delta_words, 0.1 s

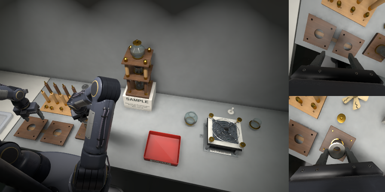R -370 942 620, -7 98 18, 94 0 35, 55. L -659 906 603, 0 100 0, 99 0 12, 76. Base. Camera 1887, -2 77 64, 100 2 0

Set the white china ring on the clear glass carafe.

R down 12 away 1 close 10 L right 0 B500500500
